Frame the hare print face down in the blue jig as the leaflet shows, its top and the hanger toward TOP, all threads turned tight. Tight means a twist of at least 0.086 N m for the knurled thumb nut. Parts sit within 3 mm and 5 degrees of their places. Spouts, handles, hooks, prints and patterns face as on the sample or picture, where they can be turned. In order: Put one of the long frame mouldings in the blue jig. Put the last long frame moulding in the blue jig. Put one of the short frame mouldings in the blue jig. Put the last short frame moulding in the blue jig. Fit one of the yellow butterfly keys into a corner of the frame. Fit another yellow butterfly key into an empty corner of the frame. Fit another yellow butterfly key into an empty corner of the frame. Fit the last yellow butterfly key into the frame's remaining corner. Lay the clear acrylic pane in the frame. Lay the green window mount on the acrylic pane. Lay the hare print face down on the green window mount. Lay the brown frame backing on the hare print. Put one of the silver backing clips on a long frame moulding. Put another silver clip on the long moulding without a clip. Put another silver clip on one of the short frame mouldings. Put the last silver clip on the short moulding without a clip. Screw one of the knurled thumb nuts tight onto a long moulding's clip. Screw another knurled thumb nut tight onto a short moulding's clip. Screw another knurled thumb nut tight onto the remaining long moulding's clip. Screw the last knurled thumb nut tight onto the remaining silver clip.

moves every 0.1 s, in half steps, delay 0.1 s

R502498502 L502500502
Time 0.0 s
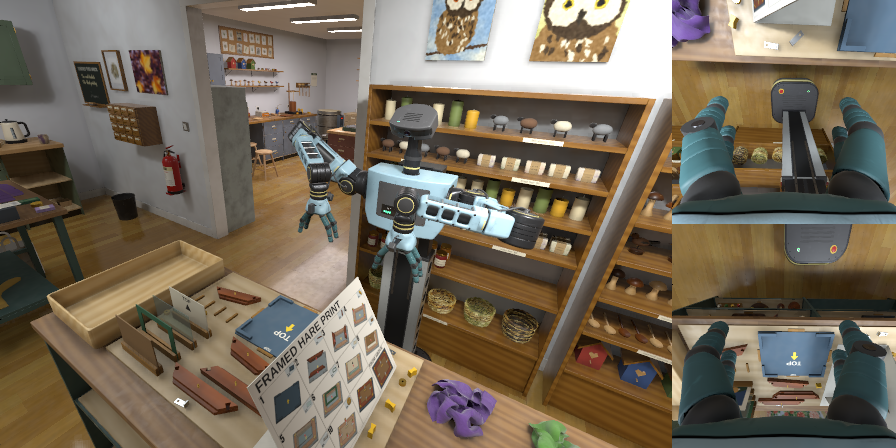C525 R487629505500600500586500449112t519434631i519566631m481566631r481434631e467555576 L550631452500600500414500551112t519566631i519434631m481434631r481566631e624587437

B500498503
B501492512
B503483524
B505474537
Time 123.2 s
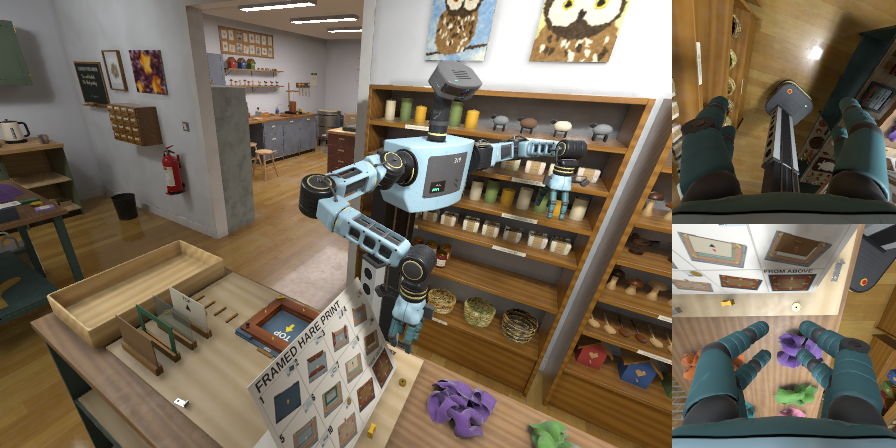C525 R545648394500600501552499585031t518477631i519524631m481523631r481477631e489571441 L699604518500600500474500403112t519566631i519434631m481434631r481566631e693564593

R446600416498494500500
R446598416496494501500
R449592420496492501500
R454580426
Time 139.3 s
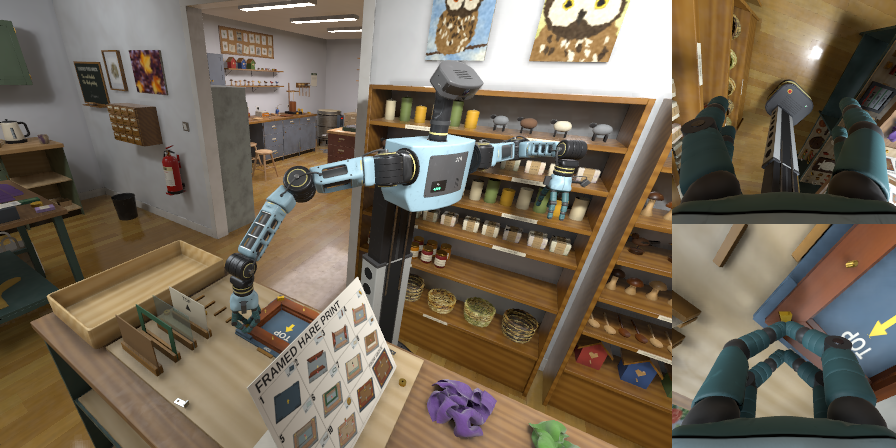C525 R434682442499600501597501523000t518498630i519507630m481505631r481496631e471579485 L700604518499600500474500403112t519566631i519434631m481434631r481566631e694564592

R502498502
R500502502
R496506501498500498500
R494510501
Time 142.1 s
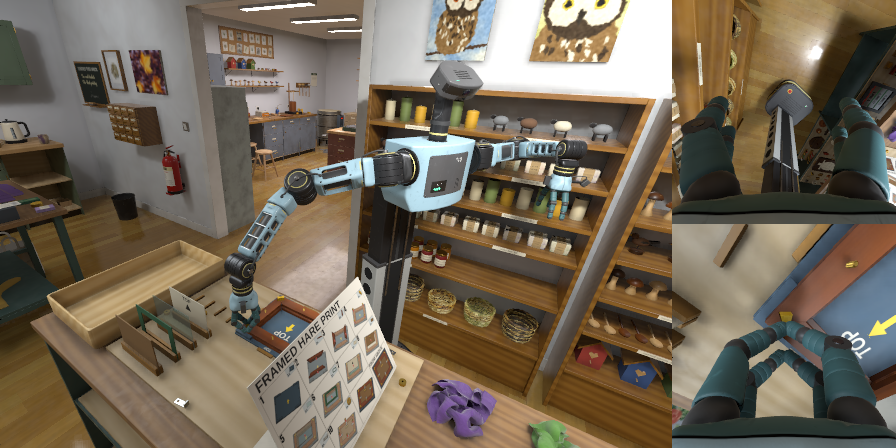C525 R434682443500600501597500523000t518498630i519507630m481505631r481496631e472581487 L700604518499600500474500403112t519566631i519434631m481434631r481566631e694564592

R500508502
R502504502
R502500502
R498502502
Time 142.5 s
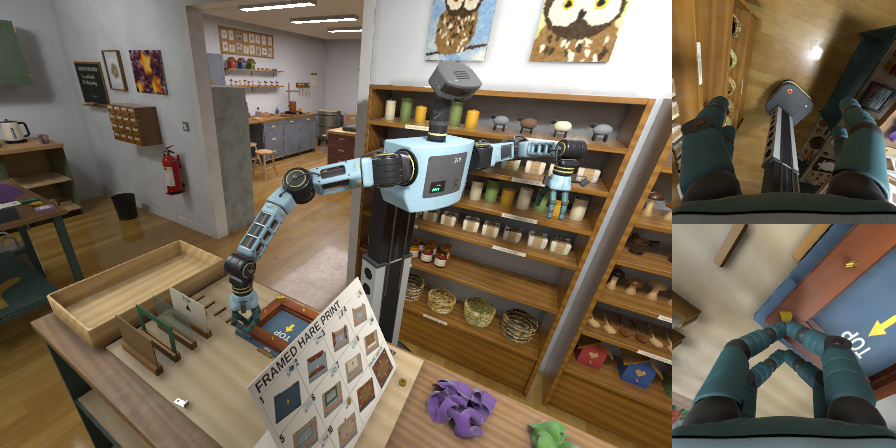C525 R434682443500600501597500523000t518498630i519507630m481505631r481496631e472580488 L699604518500600500474500403112t519566631i519434631m481434631r481566631e694564592

R494506501
R492510499
R492514499
R494520499
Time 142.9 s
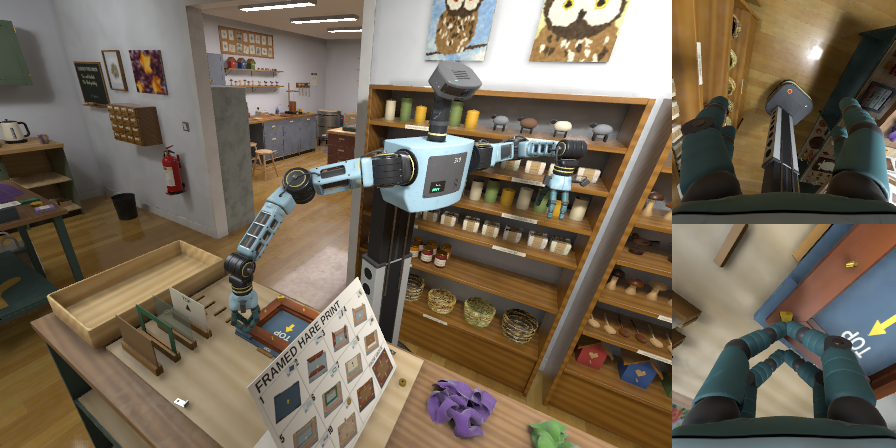C525 R434682443500600500597500523000t518498630i519508630m481505631r481496631e472580488 L700604518500600500474500403112t519566631i519434631m481434631r481566631e694564592

R494524499e506522499
hold
R494524501
hold
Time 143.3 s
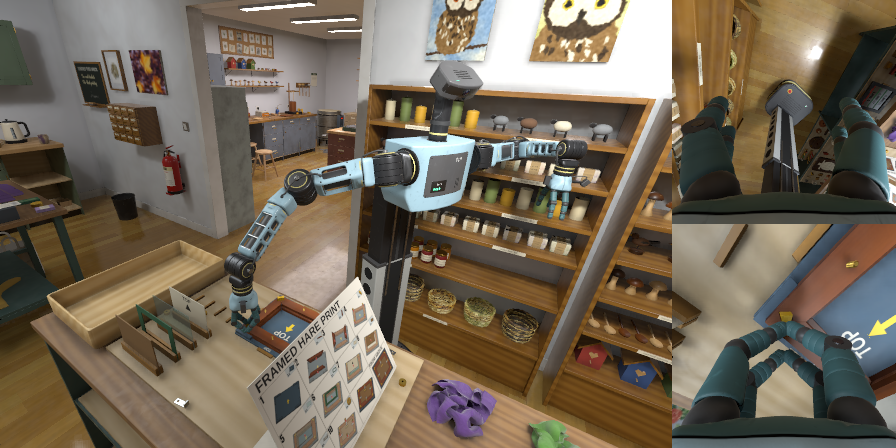C525 R434682443500600501597500523000t518498630i519507630m481505631r481496631e472582488 L700604519499600500474500403112t519566631i519434631m481434631r481566631e694564592

hold
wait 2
R498516500
R500508502
R502502502
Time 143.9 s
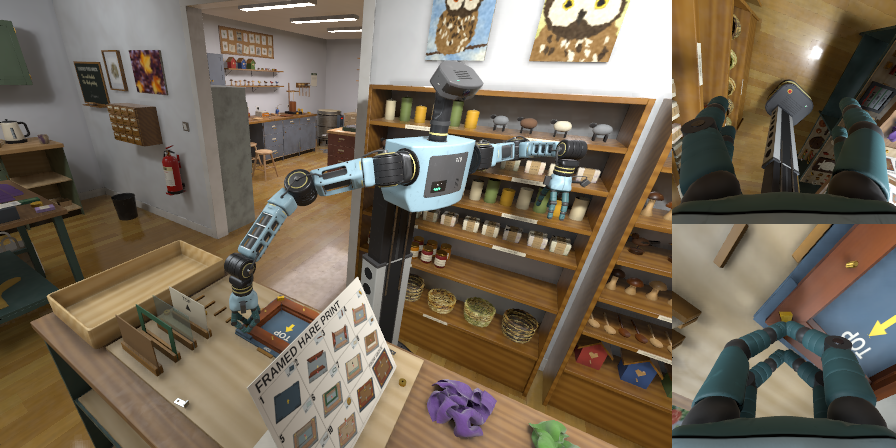C525 R434682443500600501597500523000t518498630i519507630m481505631r481496631e472582488 L700604518500600500474500403112t519566631i519434631m481434631r481566631e694564592

R502498502
R498500500
R494506499
R492510499
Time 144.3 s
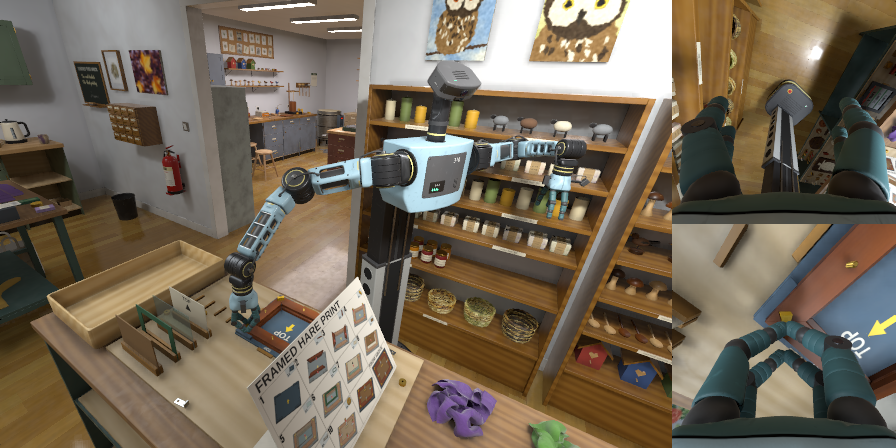C525 R434682443500600501597500523000t518498630i519507630m481505631r481496631e472580490 L699604518500600500474500403112t519566631i519434631m481434631r481566631e694564592

R490514499
R492520499
R494524499
hold
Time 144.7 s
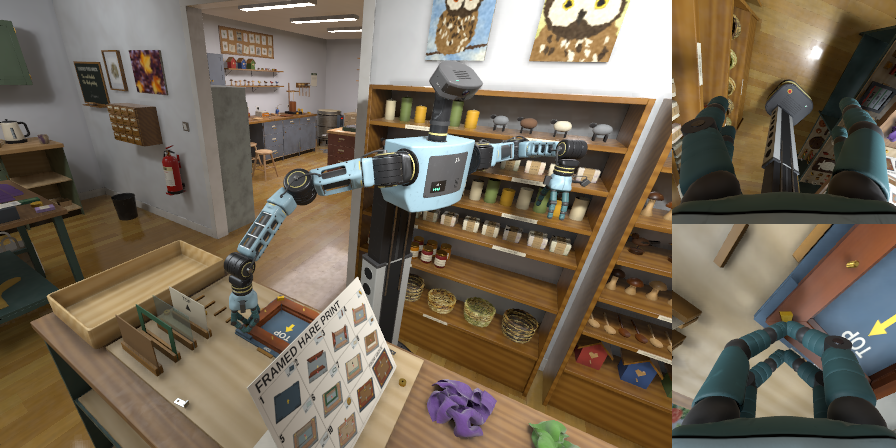C525 R434682443500600500597500523000t518498630i519508630m481505631r481496631e472582488 L700604518499600500474500403112t519566631i519434631m481434631r481566631e694564592

R494524499
hold
hold
R492524499
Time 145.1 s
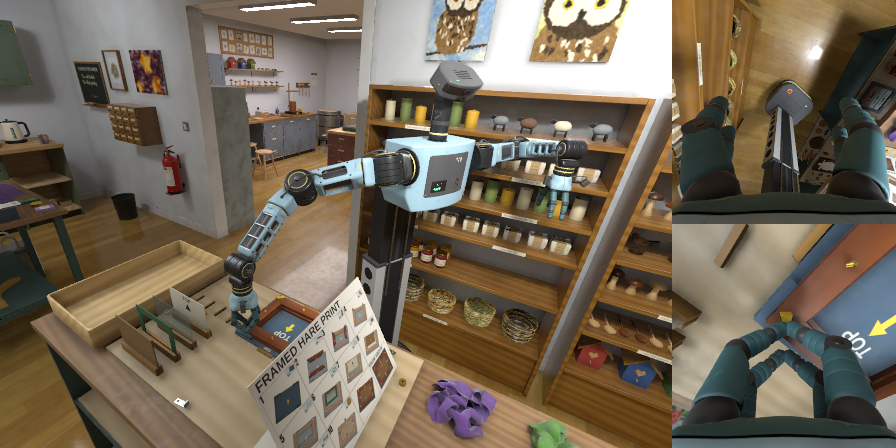C525 R434682443500600501597500523000t518498630i519507630m481505631r481496631e472582487 L700604518499600500474500403112t519566631i519434631m481434631r481566631e694564592

R488524498e507522507
R486526498e509528509
R486526498e507530505
Re505522503
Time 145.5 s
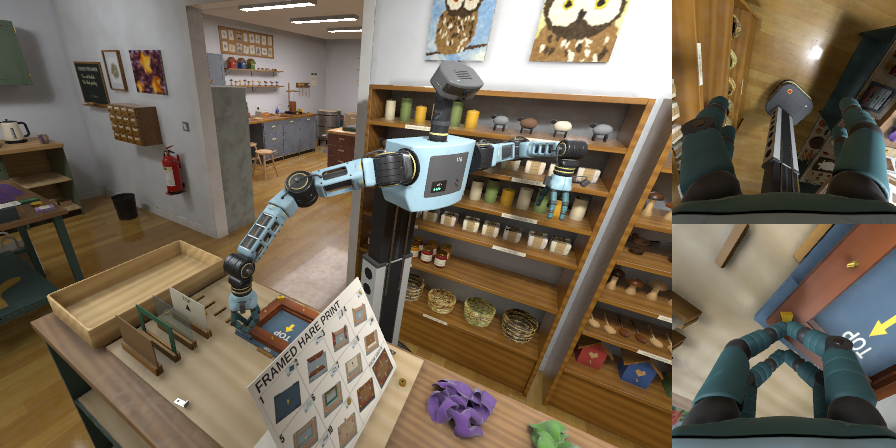C525 R433682442500600502597499523000t518499630i519508630m481505631r481496631e473583487 L700604518499600500474500403112t519566631i519434631m481434631r481566631e694564592

hold
R488526498
hold
hold
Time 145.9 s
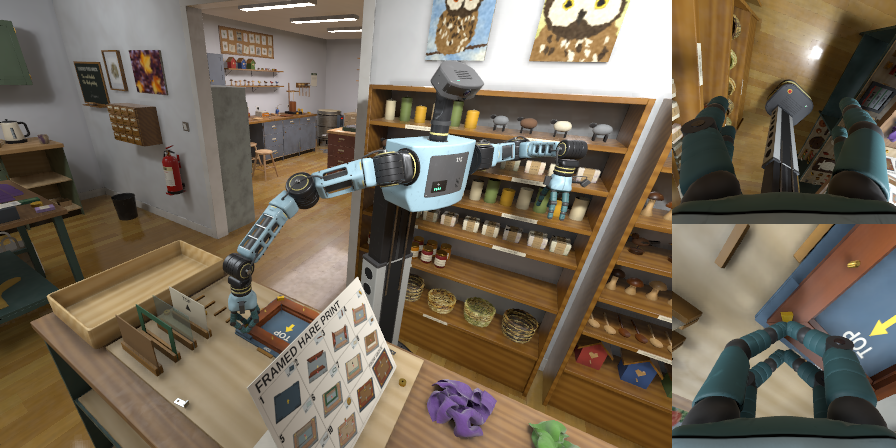C525 R433682442501600502597499522000t518499630i519508630m481505631r481496631e473585487 L700604518499600500474500403112t519566631i519434631m481434631r481566631e694564592

hold
R494516501t500519487i500467479m500469477r500532476
R500504502t500507494i500481490m500483489r500517488
R504490501t500492500i500500499m500502498r500497498
R506472503t500487501i500507501m500510500r500489500
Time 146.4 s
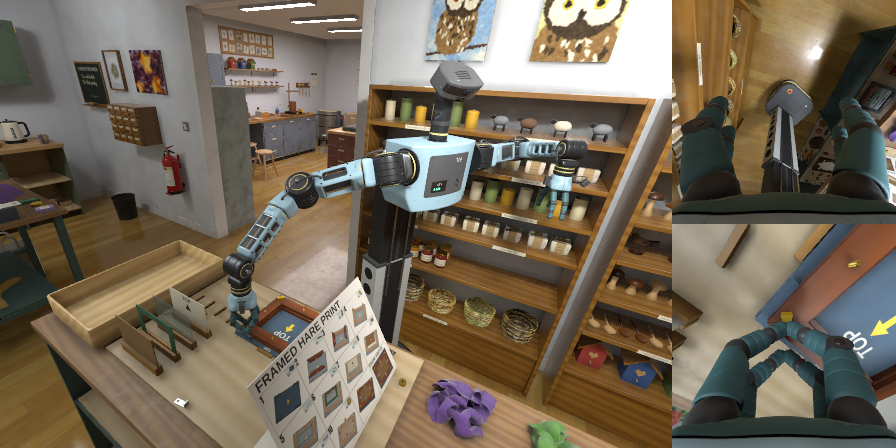C525 R433682442500600501597499523000t518498629i519508630m481505631r481496631e473584488 L700604518500600500474500403112t519566631i519434631m481434631r481566631e694564592

R506440503t500489502m500509501
R505412503e493444539
R502388500e493440535
R498374498e497436539
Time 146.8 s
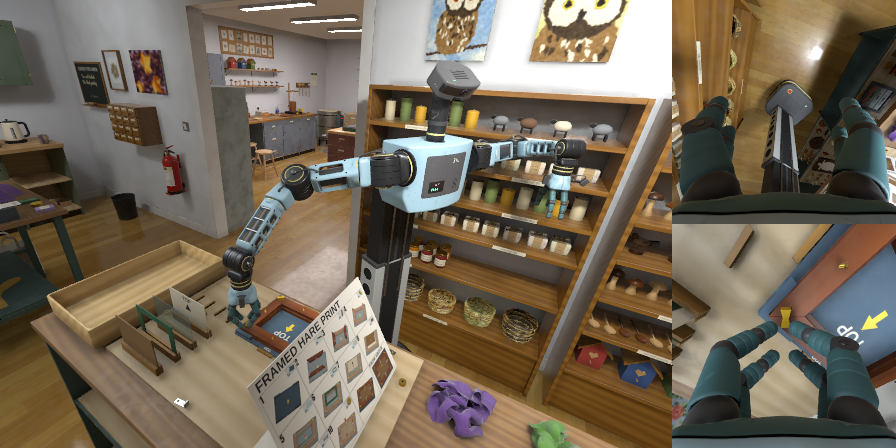C525 R433677442500600500597500523011t518486631i519513630m481513630r481487631e471577494 L698603518500600500474500403112t519566631i519434631m481434631r481566631e694564592

R492366497i500501501e499436534
R489362495
R487362494
R487362494
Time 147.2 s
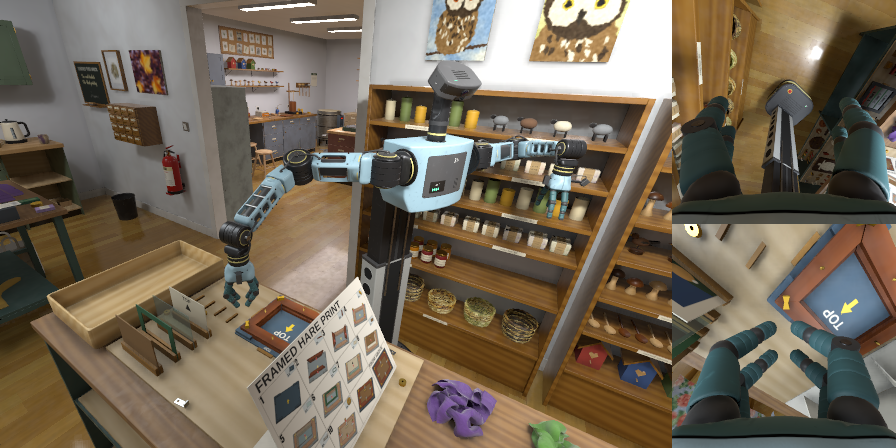C525 R433654442500600500597500523014t518485631i519515631m481515631r481485631e471566500 L699604518500600500474500403112t519566631i519434631m481434631r481566631e694564592

R485362492e505450509
R481364493e504456501
R472374488e503466490
R466394486
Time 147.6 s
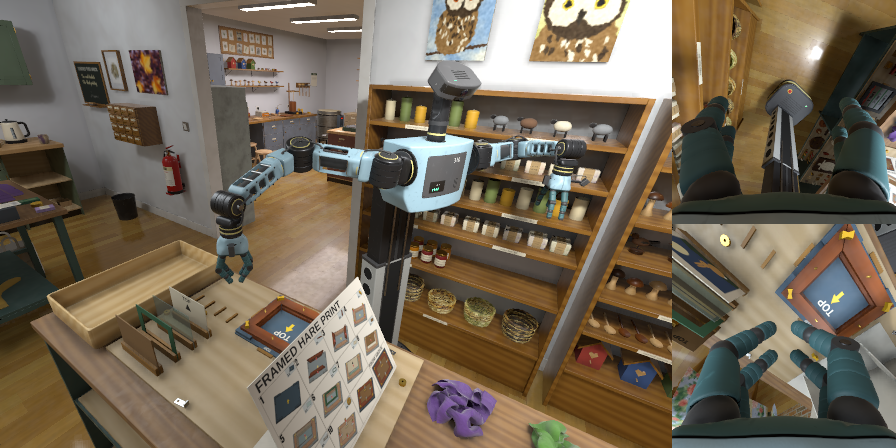C525 R430631441500600500597500523014t518485631i519515631m481515631r481485631e472557502 L699604518500600500474500403112t519566631i519434631m481434631r481566631e694564592

R463432483
R465470483
R476494487
hold
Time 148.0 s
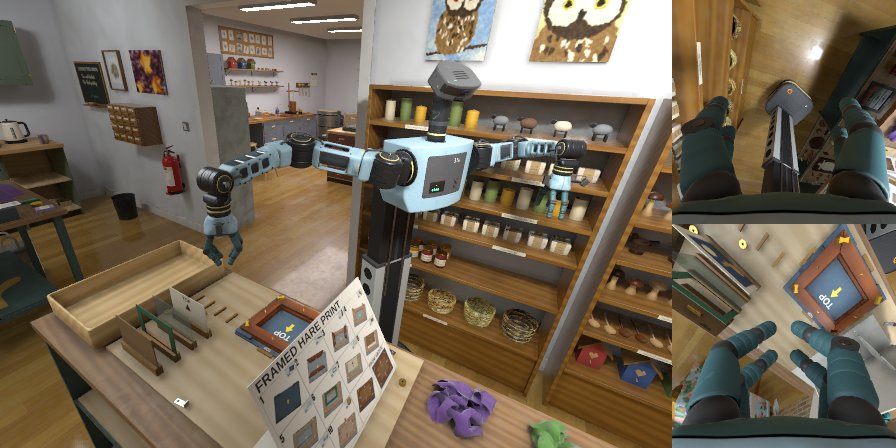C525 R424617439500600500597500523014t518485631i519515631m481515631r481485631e472554498 L699604518500600500474500403112t519566631i519434631m481434631r481566631e694564592

hold
hold
hold
B498499500
